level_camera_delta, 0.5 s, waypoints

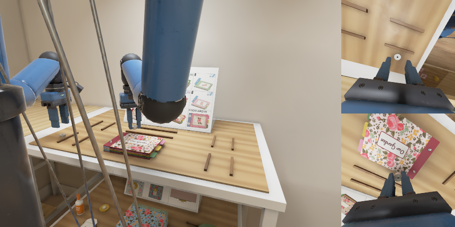R -134 250 692, 0 100 0, -94 0 -34, 21. L -420 247 703, 0 100 0, -20 0 -98, 40. Base. Camera 316, 0 28 96, 100 -1 0

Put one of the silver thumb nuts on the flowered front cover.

R443500506500483501496 L500500500
